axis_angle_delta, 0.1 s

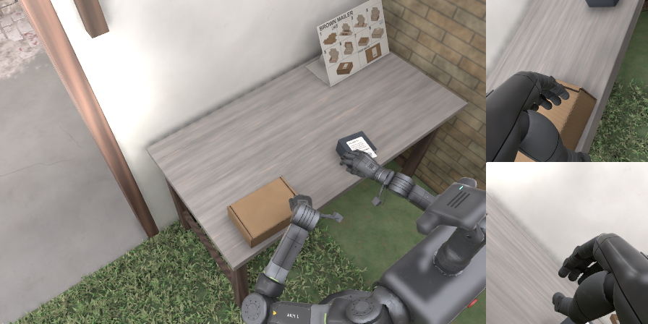R 488 -217 909, 68 3 -73, 70 25 66, 23, tips 15 28 123, 21 64 125, 4 68 125, -12 67 122, -28 70 109. L 421 60 913, 1 0 -100, -76 64 0, 78, tips 15 0 124, 21 -93 125, 4 -93 125, -12 -93 122, -28 -95 107. Base. Camera -1 580 2153, 49 -32 -81, -59 -81 -3

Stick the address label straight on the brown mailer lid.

right position: -2.8 -5.1 -1.3; rotation: 0.26 -0.62 -0.74 13.4; gripper: 1.5; thumb: 0.0 0.8 -0.2; index: 0.0 -0.4 -0.1; middle: 0.0 -0.3 0.0; ring: 0.0 0.0 0.0; little: 0.0 -0.1 0.0
left position: 0.0 0.0 0.0; rotation: 0.08 -0.06 0.99 0.1; gripper: 7.7; thumb: 0.0 0.0 0.0; index: 0.0 -0.1 0.0; middle: 0.0 0.0 0.0; ring: 0.0 0.0 0.0; little: 0.0 0.0 0.0
base: 0.0 0.0 0.0
